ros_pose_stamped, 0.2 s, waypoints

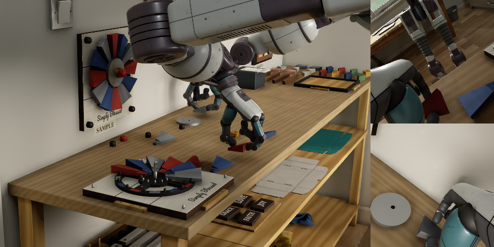R 912 -289 25, 7 3 -100, 93 35 7, 16, tips 24 33 134, 25 82 136, 9 55 79. L 532 -15 33, 4 2 -100, 98 18 4, 16, tips 25 -32 135, 26 -81 135, 9 -55 79. Base. Camera -402 1255 531, 65 -72 -27, -74 -67 2
right_pose: {position: {x: 0.9120, y: -0.2894, z: 0.0247}, orientation: {x: 0.567, y: 0.823, z: 0.032, w: 0.019}}
right_gripper: {position: 0.0155}
right_thumb: {thumb_x: 0.0238, thumb_y: 0.0326, thumb_z: 0.1335}
right_index: {index_x: 0.0255, index_y: 0.0820, index_z: 0.1363}
right_middle: {middle_x: 0.0090, middle_y: 0.0549, middle_z: 0.0790}
left_pose: {position: {x: 0.5322, y: -0.0147, z: 0.0326}, orientation: {x: 0.641, y: 0.767, z: 0.018, w: 0.008}}
left_gripper: {position: 0.0161}
left_thumb: {thumb_x: 0.0245, thumb_y: -0.0315, thumb_z: 0.1346}
left_index: {index_x: 0.0258, index_y: -0.0808, index_z: 0.1353}
left_middle: {middle_x: 0.0089, middle_y: -0.0553, middle_z: 0.0791}
base: {forward: 0.0000, left: 0.0000, turn_left: 0.000}

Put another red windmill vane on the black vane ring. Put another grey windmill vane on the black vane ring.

right_pose: {position: {x: 0.9117, y: -0.2881, z: 0.0253}, orientation: {x: 0.567, y: 0.823, z: 0.032, w: 0.020}}
right_gripper: {position: 0.0002}
right_thumb: {thumb_x: 0.0254, thumb_y: 0.0490, thumb_z: 0.1272}
right_index: {index_x: 0.0287, index_y: 0.0640, index_z: 0.1274}
right_middle: {middle_x: 0.0090, middle_y: 0.0549, middle_z: 0.0788}
left_pose: {position: {x: 0.5235, y: 0.0308, z: 0.0426}, orientation: {x: 0.539, y: 0.842, z: 0.019, w: -0.004}}
left_gripper: {position: 0.0009}
left_thumb: {thumb_x: 0.0262, thumb_y: -0.0493, thumb_z: 0.1267}
left_index: {index_x: 0.0289, index_y: -0.0642, index_z: 0.1277}
left_middle: {middle_x: 0.0089, middle_y: -0.0553, middle_z: 0.0790}
base: {forward: 0.0000, left: 0.0001, turn_left: 0.000}
